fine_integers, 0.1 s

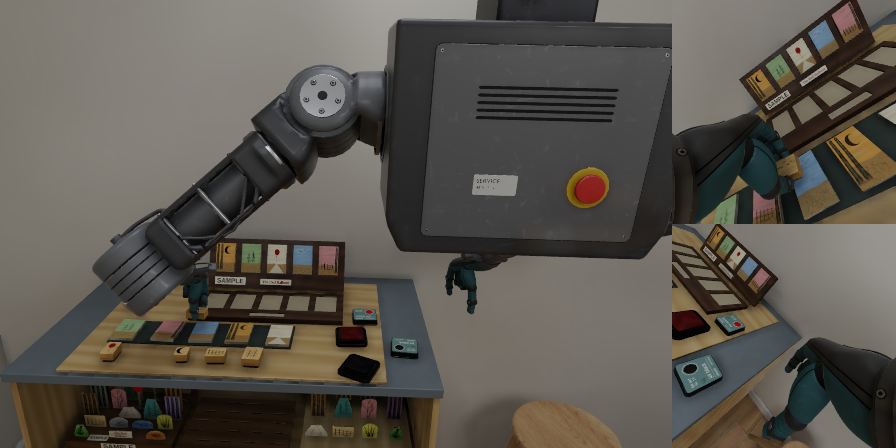R 394 -60 123, -1 0 -100, 94 34 -1, 53, tips 15 0 124, 15 93 125, 6 44 74, -10 40 66. L 383 571 71, 0 0 -100, -100 -7 0, 22, tips 11 -27 124, 22 -63 125, 6 -65 125, -10 -43 56. Base. Camera -621 208 652, 95 3 -33, 4 -100 2
39405,-6033,12293,-18034,-25575,56,5322,1517,20,12449,1521,9328,12535,633,4357,7448,-1000,4049,6638,38291,57096,7098,22946,-21444,-64,2167,1130,-2729,12387,2180,-6280,12539,562,-6512,12543,-992,-4299,5561,0,0,0

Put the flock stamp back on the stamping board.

39372,-6007,12275,-18040,-25578,56,5332,1508,-8,12446,1516,9334,12531,633,4437,7433,-999,4058,6638,34377,60196,7598,22664,-21743,-65,716,1730,-6229,10887,2013,-4254,11741,562,-4812,11843,-989,-4261,5594,-10,-2,2
